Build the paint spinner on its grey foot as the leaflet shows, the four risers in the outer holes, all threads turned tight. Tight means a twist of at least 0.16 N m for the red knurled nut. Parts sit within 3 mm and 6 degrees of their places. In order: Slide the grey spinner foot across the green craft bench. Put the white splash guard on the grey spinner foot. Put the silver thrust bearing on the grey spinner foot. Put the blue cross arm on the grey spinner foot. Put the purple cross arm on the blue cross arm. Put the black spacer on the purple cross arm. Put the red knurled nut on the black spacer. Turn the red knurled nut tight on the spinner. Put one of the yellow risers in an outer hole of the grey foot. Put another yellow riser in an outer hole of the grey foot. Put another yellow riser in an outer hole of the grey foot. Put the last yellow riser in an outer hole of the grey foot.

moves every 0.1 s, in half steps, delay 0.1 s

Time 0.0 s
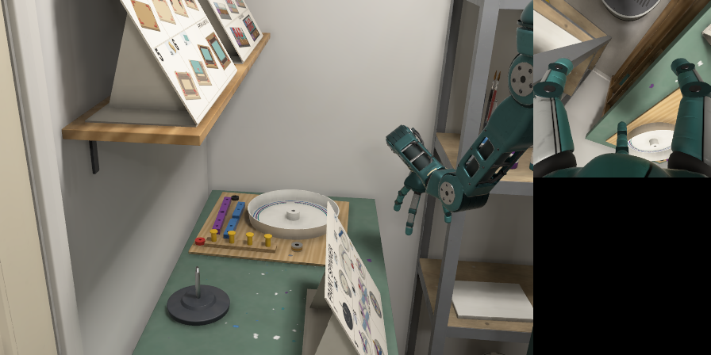C523 R610690613500600500400500498148t500416653i573542653m427542653e616642552

hold
R494492506503498501500t500506500i495497500m505497500
R484482515509498504500t500512500i490494500m510494500
R460472523517498508500t500511500i490494500m510494500
R434466527524500516500t500509500i491495500m509495500
R412464525527502521500t500506500i491495500m509495500
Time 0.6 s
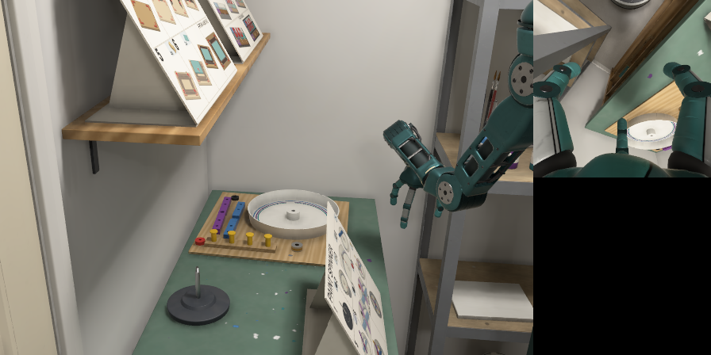C523 R604686617496600509400496497128t500427653i563536653m437536653e615641552

R401464520529504524500t500505500i491495500m509495500
R396464511528506525500t500505500i491495500m509495500
R396464504525508529500t500507500i491495500m509495500
R396464497520508532500t500508500i491495500m509495500
R398464489519508533500t500508500i490494500m510494500
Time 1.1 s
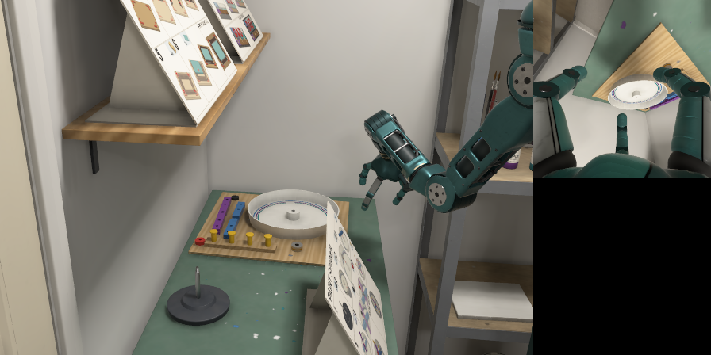C523 R574675621473590535404472499099t500438653i548528653m452528653e607641549

R398462481516510533500t500508500i490494500m510494500
R399464474512510535500t500508500i490494500m510494500
R400462469510510534500t500508500i490494500m510494500
R405460463508510535500t500508500i489494500m511494500
R408460456504510536500t500511500i489494500m511494500
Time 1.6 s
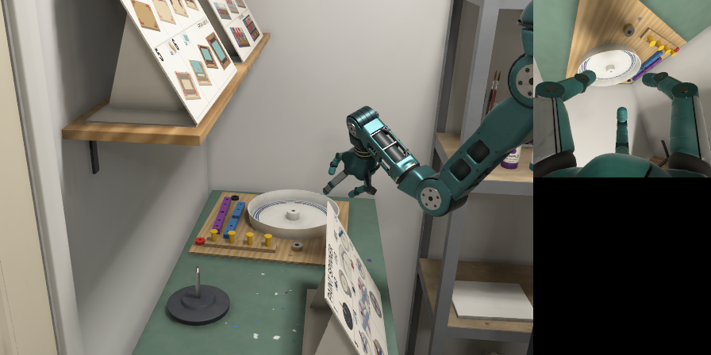C523 R547665615452573549417444503068t500451653i534519653m466519653e601641544

R411462450500512538500t500512500i495497500m505497500
R413460441497512537500t500513500i496498500m504498500
R419460435495512536500t500506499i498499499m502499499
R423462430492510536500t500509497i486492495m514492495
R427464426486510535500t500503500i499499500m501499500
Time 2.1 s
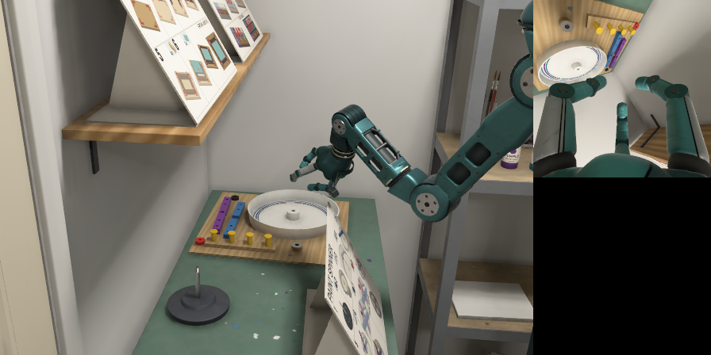C523 R526655601438557554438422512048t500465652i527515652m473515652e597641539

R431464418484512534500t500505499i495497498m505497498
R438466414480512532500t500512497i489494495m511494495
R446470407477512531500t500501501i504502501m496502501
R451472403473510529500
R459476401471510525500
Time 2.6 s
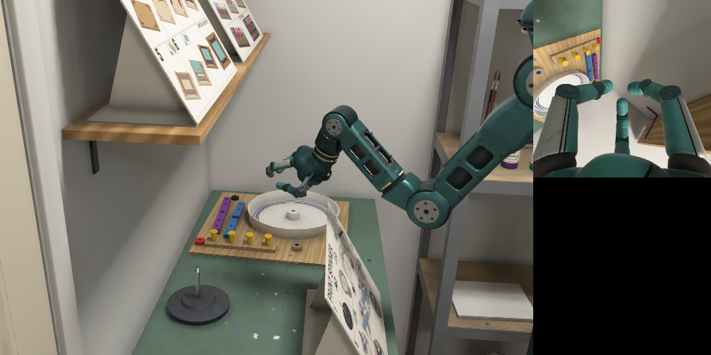C523 R508646578429547553465412532029t500474651i519511650m481511650e593641532

R464478398469510522500
R469482394468508520500
R475484393466508517500
R485486391464508514500
R492488389463506509500
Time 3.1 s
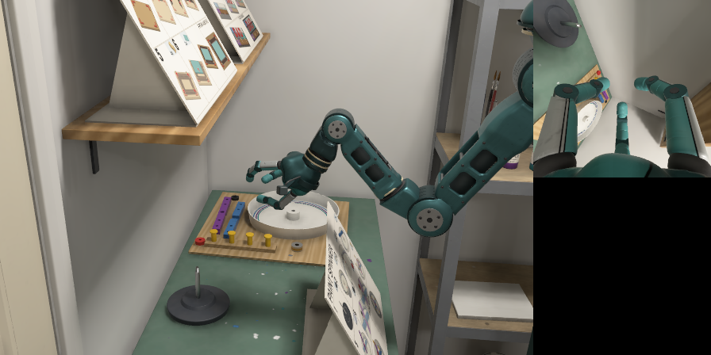C523 R500641550425548546485420559043t500470653i526515652m474515652e590641523

R499492390464504506500
R504496391462504503500
R509498390462504500500
R514498392463502497500
R521498392464502495500
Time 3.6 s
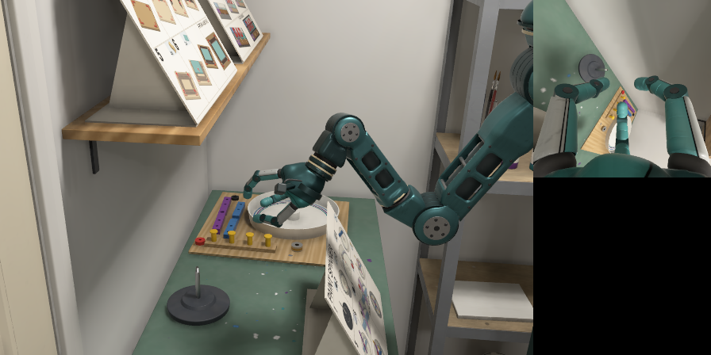C523 R500639520425558532492444582043t500470653i526515652m474515652e589642515

R527498393464502492500
R534500396466500488500
R539500397467498485500
R545500398468498483500
R549500402468498483500
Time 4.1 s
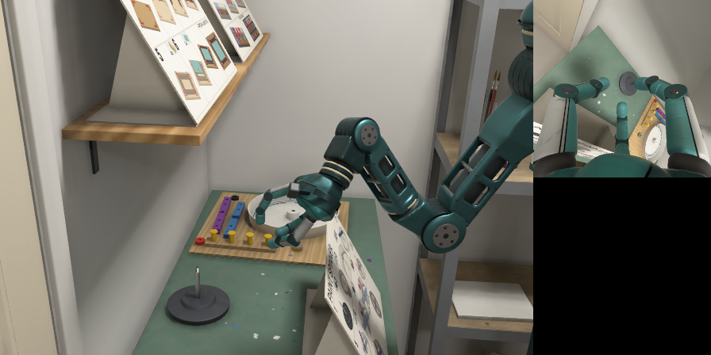C523 R509639492432572512489473596043t500470653i526515652m474515652e590642508

R554500406471496480500
R558500409473496479500
R562498411473496477500
R569498414475494476500
R570498420477494474500
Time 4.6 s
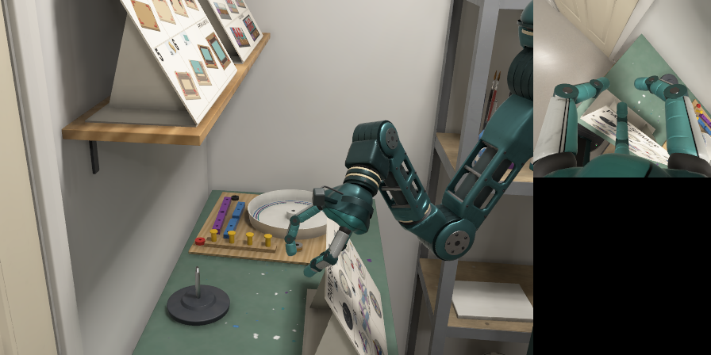C523 R526639464449585488483504598043t500470653i526515652m474515652e593642500

R568498428480494475500
R557498445484494479500
R543500463490496485500
R523502481494498490500
R509502492
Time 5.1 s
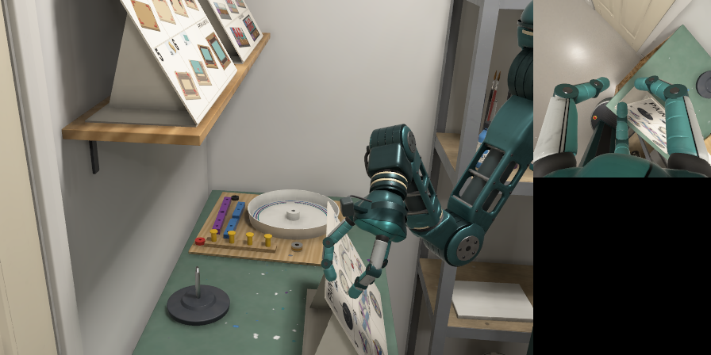C523 R540639451463590476481518597043t500470653i526515652m474515652e595643497

hold
hold
hold
B498500497
B493500488
B486500475
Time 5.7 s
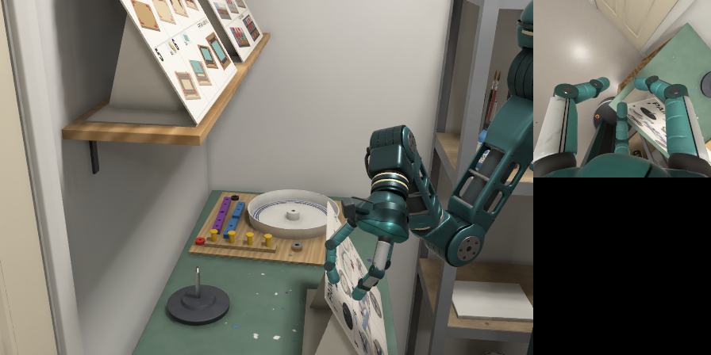C523 R540640450464590475482519596043t500470653i526515652m474515652e595643497

R502498503 B479501461
R506496505 B472501450
B467502441
B462502433
B459503427
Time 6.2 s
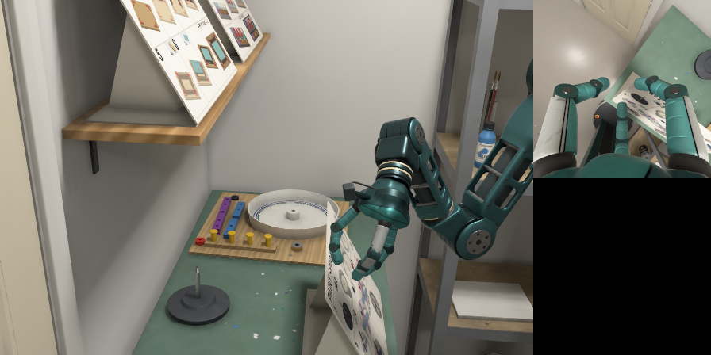C523 R545639470460590482499519598043t500470653i526515652m474515652e609643508

B456503424
R500500500 B455503422
B456503422
B457503423
B459503428
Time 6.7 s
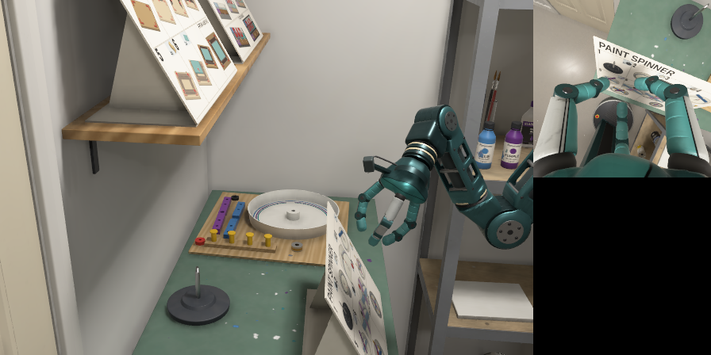C523 R558639496457590492523519595043t500470653i526515652m474515652e628643516

B463503436
B469502445
R496502498 B474502456
R494502498 B480501466
B487501478
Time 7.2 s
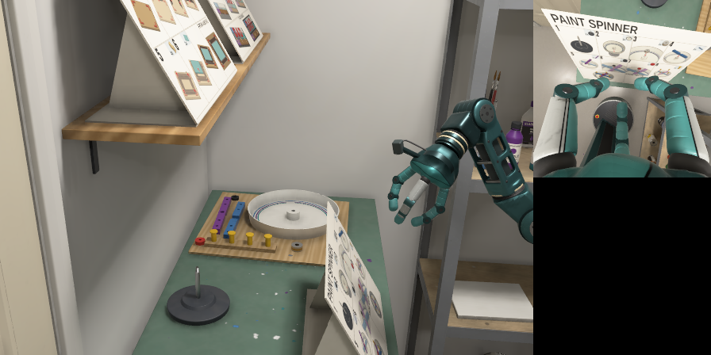C523 R576639516456590502544519588043t500470653i526515652m474515652e647643520

B495501490
R496502501 B504501498
R496502501 B515501500
B526501498
B537500495
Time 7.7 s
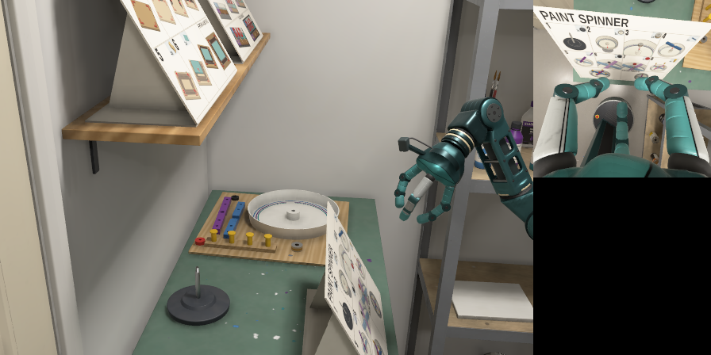C523 R577639519456590504547519586043t500470653i526515652m474515652e649643521

B547500494
B555500496
B561500497
B565500497
B567500497
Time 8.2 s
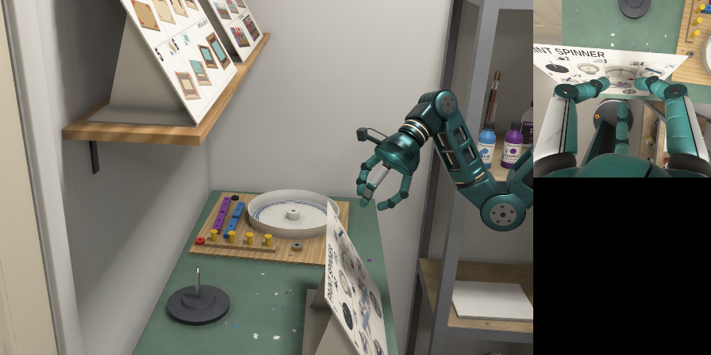C523 R557639536456590504548519586043t500470653i526515652m474515652e629643537

B568500497
B567500497
B563500498
B557500498
B550500498
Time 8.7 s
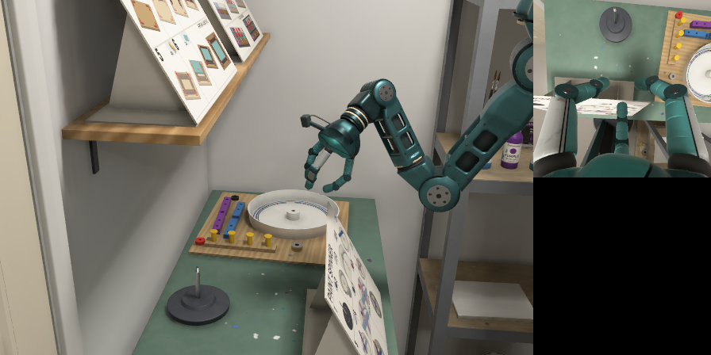C523 R530640559457590504548519586043t500470653i526515652m474515652e602643559

B542499498
B532499498
B520500500
B509500502
hold
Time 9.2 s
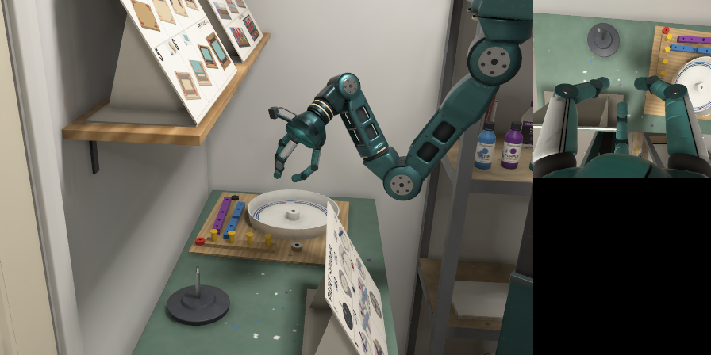C523 R513640573457590504549519585043t500470653i526515652m474515652e586643573

hold
hold
hold
hold
hold
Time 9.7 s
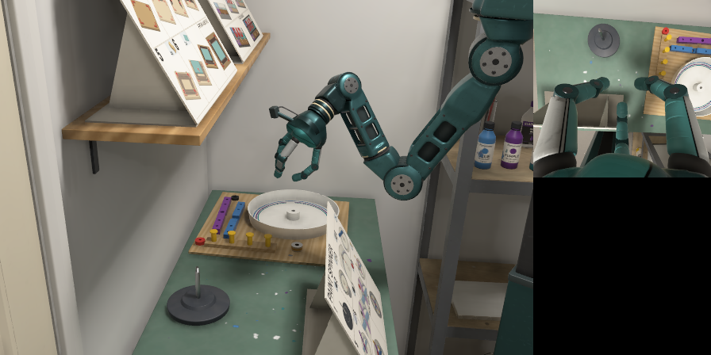C523 R515639572456590505549519585043t500470653i526515652m474515652e586643572

hold
hold
hold
R500508500e500508500
R499524502e500524500
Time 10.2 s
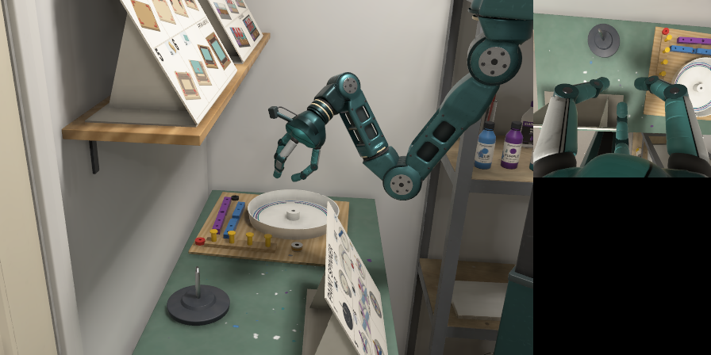C523 R514639572457590505548519585043t500470653i526515652m474515652e586643572

R499542502e503540499
R500552500e505546497
R500550500e505546497
R501546498e503544499
R500544500e500544500
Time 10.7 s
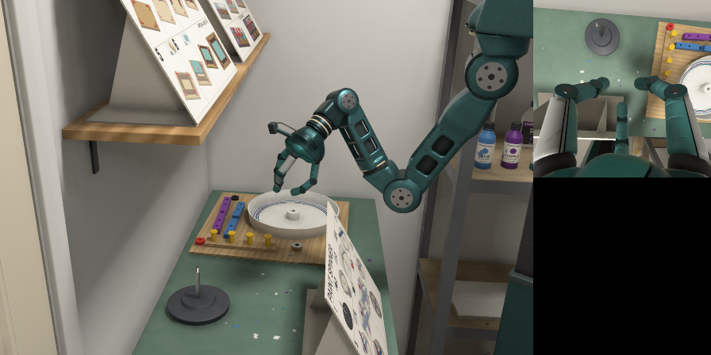C523 R514650572457590504548519585043t500470653i526515652m474515652e587653572

R500540500e496542501
R500526500e489534503
R500510500
hold
hold
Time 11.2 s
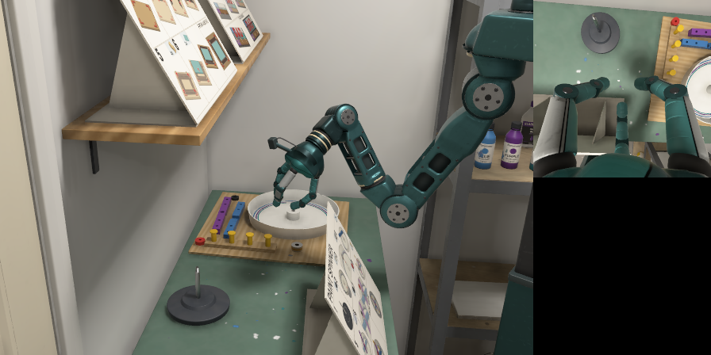C523 R514658572457590504548519585043t500470653i526515652m474515652e586662572

hold
hold
R500482500
R500460500
R498432499
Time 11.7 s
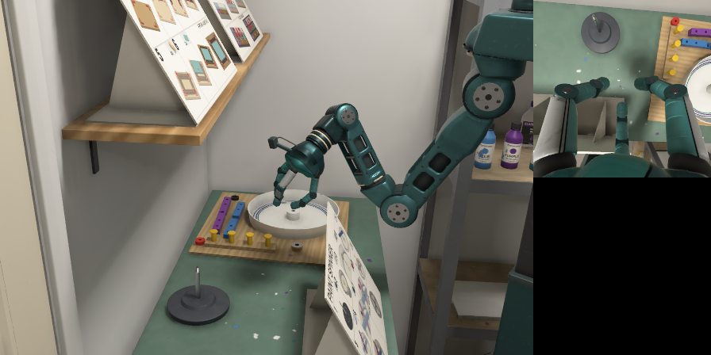C523 R514657572457590504548519585043t500470653i526515652m474515652e585661573

R496418501499502497500
R478444495492514491500
R457488491484528485500
R438530485479540479500
R425556479480546475500
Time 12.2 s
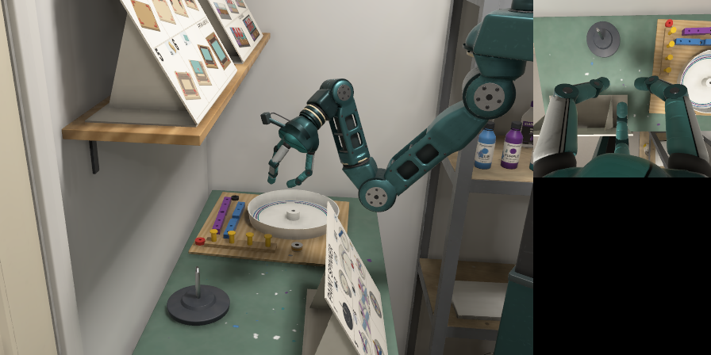C523 R510644571462593503558521579043t500470653i526515652m474515652e572652575

R422574476482546476500
R422580474486546479500
R422582474489542482500
R425580473492538485500
R425578471495532490500
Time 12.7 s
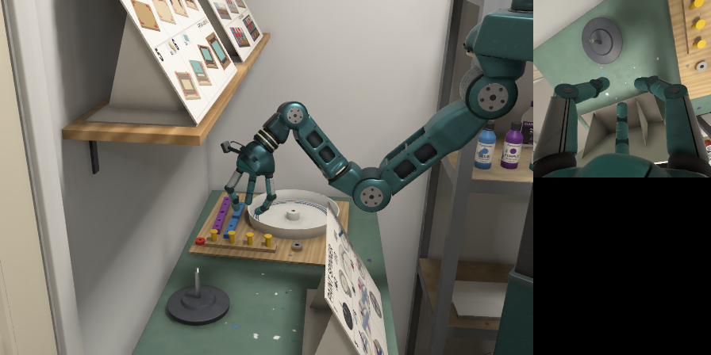C523 R490662565484599499588514546043t500470653i526515652m474515652e566649567

R422578468497528495500
R420572469498524499500
R422562469496520505500
R432546477497514510500
R446530483498510512500
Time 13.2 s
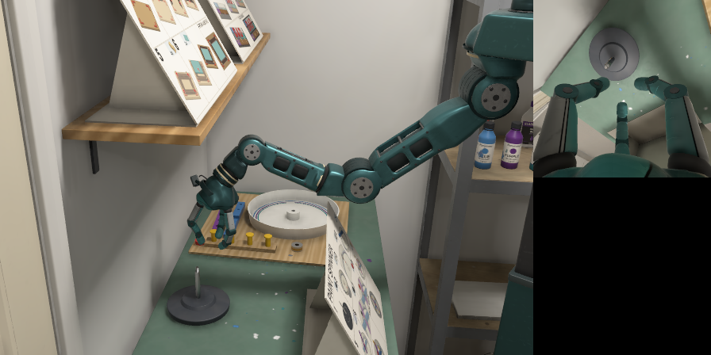C523 R470681557490599498597510522043t500470653i526515652m474515652e557640561

R467516492
R484506497
hold
R498500499499500502500
R500502500
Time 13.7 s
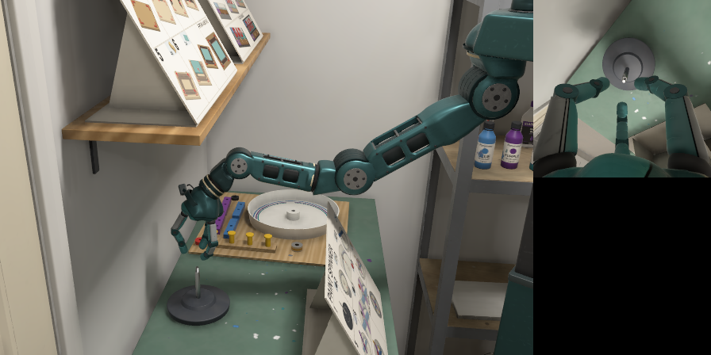C523 R462685555485599497597515518043t500470653i526515652m474515652e554634560

hold
hold
hold
R501514498t500506499i496498500m504498500
R499532496499500502500
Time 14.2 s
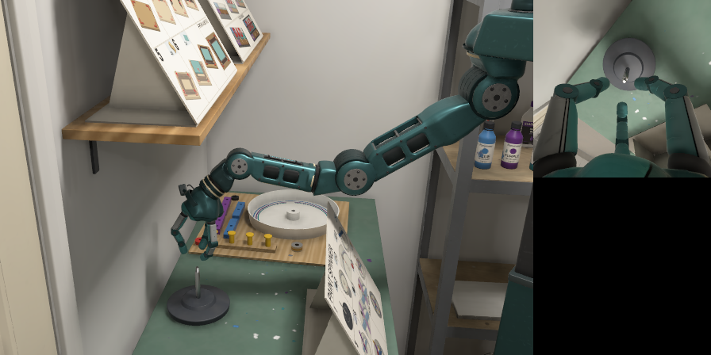C523 R462685555485599497597515518043t500470653i526515652m474515652e554635560

R499546496t500506500i496498500m504498500
R501554498t500504500i496498500m504498500
R500556500t500504500i496498500m504498500
R500554500t500505500i496498500m504498500
R499540502t500504500i496498500m504498500
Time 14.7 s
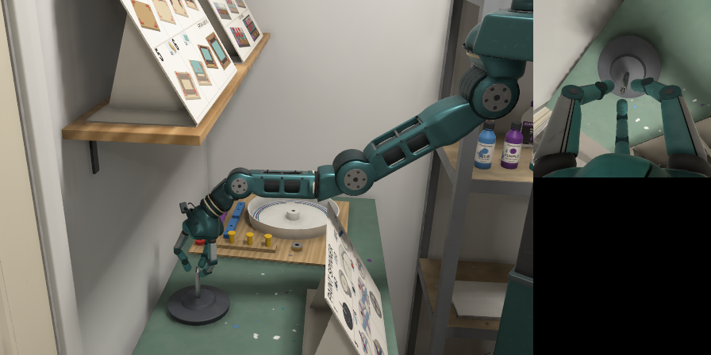C523 R462698554484599497597516518028t500478652i520511652m480511652e554635560

R499528502t500504500i496498500m504498500
R500514500t500505500i496498500m504498500
Ri496498500m504498500
R500500500t500504500i496498500m504498500
Rt500505500i496498500m504498500
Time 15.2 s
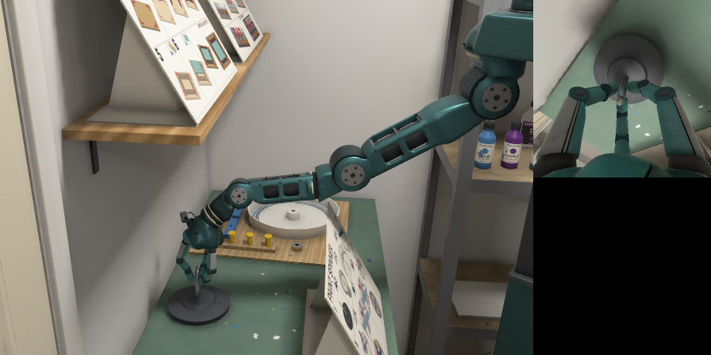C523 R462703554484599497597516518015t500485652i515508652m485508652e552632560

Ri496498500m504497500
Rt500499500i496497500m504497500
Rt500499500i499500500m505497500
Rt500507497i493496496m506496496
R502500501t500517492i481489487m518489487
R504494508500494500500t500524486i472484478m527484478
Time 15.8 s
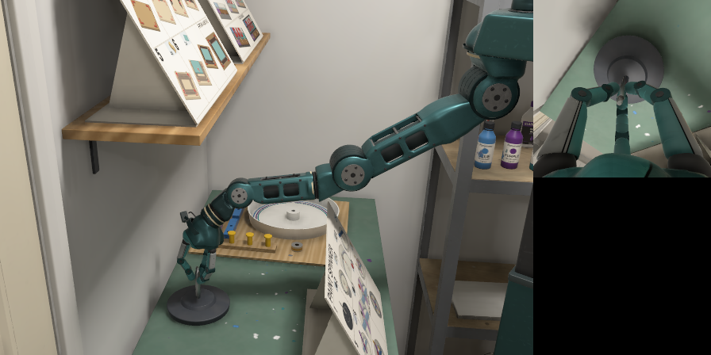C523 R462703554484599497597516518009t500487653i512507653m490506653e552632560

R508486515500484500500t500524485i471484477m527484477
R518478524500474500500t500526483i470483475m529483475
R525474533500466500500i471483476
R529472541499462502500i471483475
R527470540501462503500
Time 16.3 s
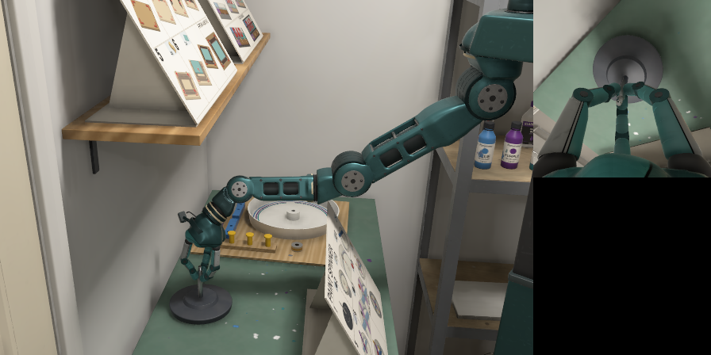C523 R465703556487599493592515537005t500489652i509505652m491505652e556637565

R524472537501462504500
R520474531499462504500
R524478524499460502500
R530480518499460502500i477487479
R538482514499460502500
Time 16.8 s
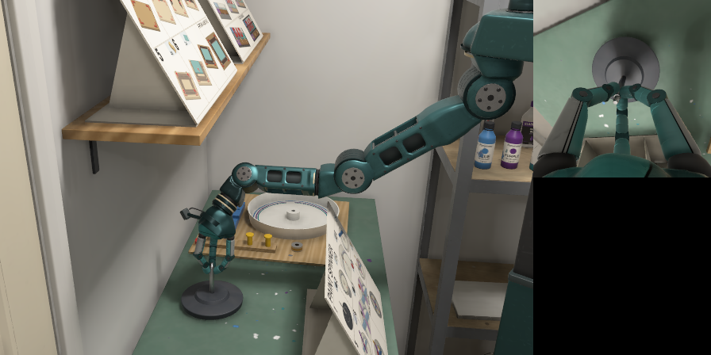C523 R470702562488599489576516564003t500486653i504502649m490506652e556637570

R542482507500460500500
R544482501500460500500
R541482496498460501500
R540484491498462499500
R539486489499466498500t500530481i479488481
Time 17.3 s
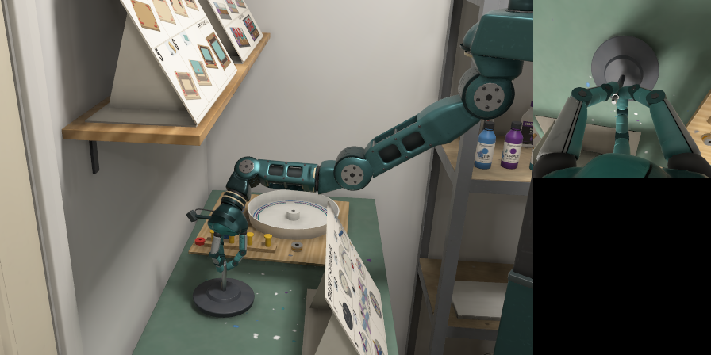C523 R478701564491599486549516585001t500485654i502501648m491505651e557638574

R532488491499476498500
R525486495498486499500
hold
R509482499
hold
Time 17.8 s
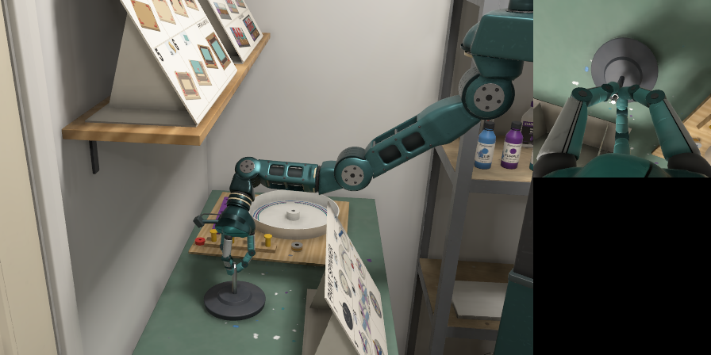C523 R483702562495599485534516593001t500486654i502501648m491505652e557638574

R506482500497498501500
hold
hold
R504484499
R505488497500498500500
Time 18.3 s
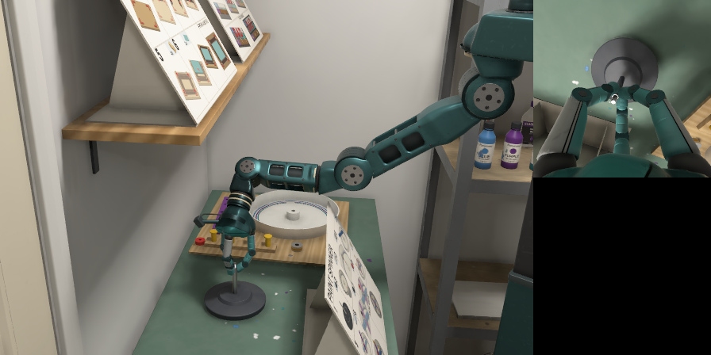C523 R483702562495599485533516593001t500486654i502501648m491505651e557638574

hold
R504490499
hold
hold
hold
Rt500516492i489494492m516491490
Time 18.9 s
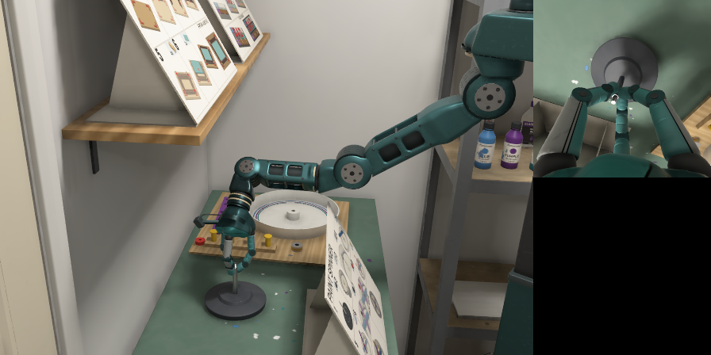C523 R484702562496599486533515593001t500486654i502501647m491505651e556637574

Rt500499500i499500500m501500500
Ri501500500m499500500
Rt500499500i501501500m499501500
Rt500499499i502501499m499501499
Rt500499499i502501499m498501499
Rt500494499i511507502m492505500
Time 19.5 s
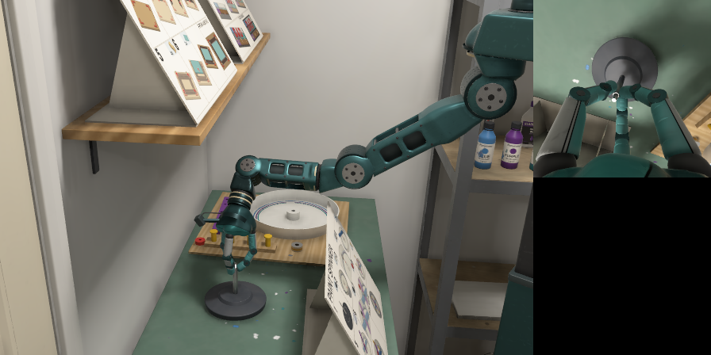C523 R484701562495599485533516593007t500482654i504502648m489507652e557637574

Rt500492498i514508503m491505500
Rt500494499i513507504m493504501
Rt500499500
Rt500501500i504502502
hold
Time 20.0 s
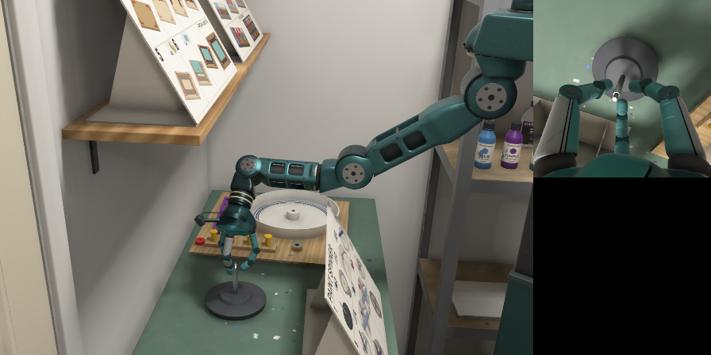C523 R484700562495599485533516593029t500476653i519511652m480511652e557637574

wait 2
R500482500t500495500i506503500m495503500
R501464504500502500500t500489500i510506500m490506500
R507448525501504498500t500485500i514508500m486508500
R518444550503508497500t500488500i511507500
R524456577505512497500
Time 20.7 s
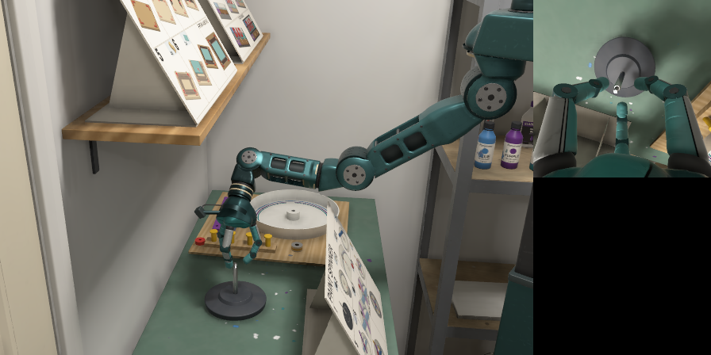C523 R484694564495599485534515593048t500466653i528516653m472516652e558638575

R530476593506516495500
R532490600506516495500
R533498602508516496500
R531504602508516496500
R532510600508516496500
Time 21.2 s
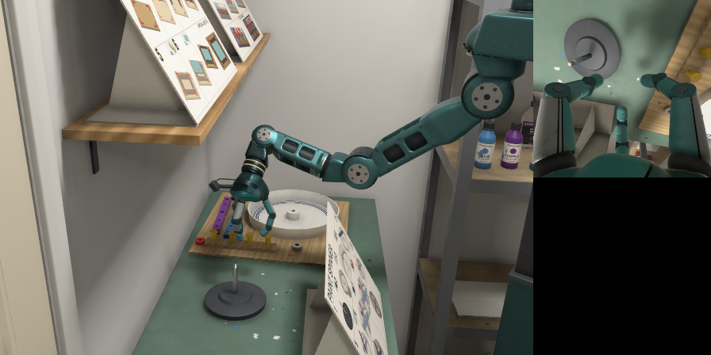C523 R493688590496600492548509587063t500460653i535520653m465520652e564641586

R532512600508516496500
R532516600508516496500
R527518594508514496500
R525518583506512495500
R519516560505510497500
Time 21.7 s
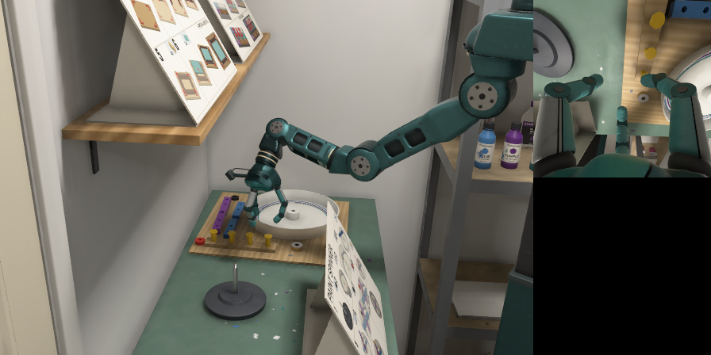C523 R501692616499600498560502580063t500460653i535520653m465520652e568639597

R513514538
R505508516502504501500
R500502506502502501500
hold
hold
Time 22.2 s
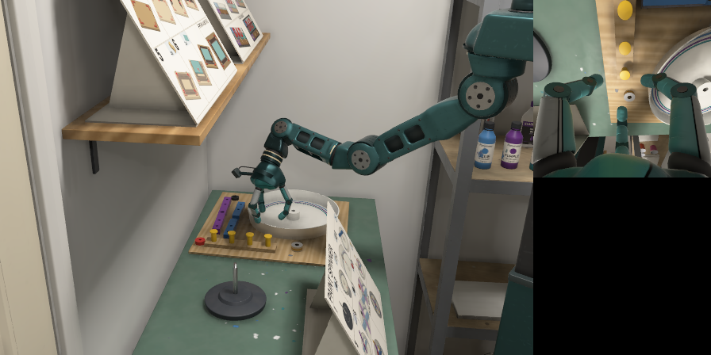C523 R504694623500600499563501577063t500460653i535520653m465520652e569639599

hold
R500510500e500510500
R500526500e500526500
R500542500e500538500
R500548500e500542500
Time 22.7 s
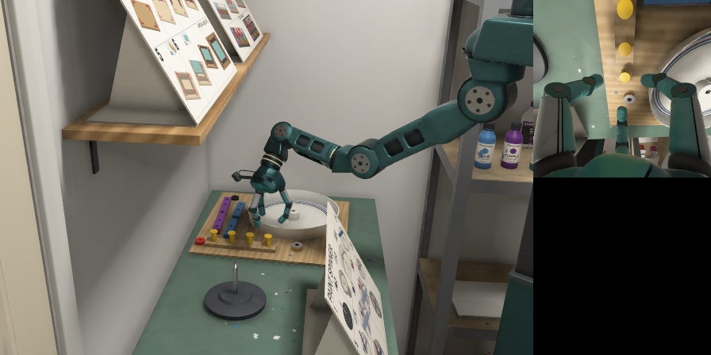C523 R504698623500600500563500578063t500460653i535520653m465520652e569641599

R500544500e500542500
R500534500e500540500
R500518500e500528500
hold
hold
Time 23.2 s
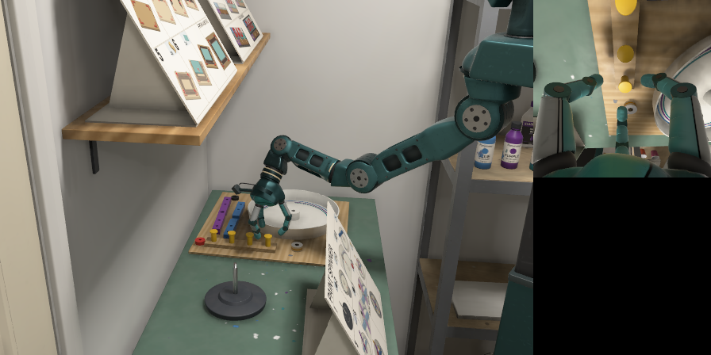C523 R504707623500600500563500578063t500460653i535520653m465520652e569651599

hold
hold
hold
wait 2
R502514501
R503530503
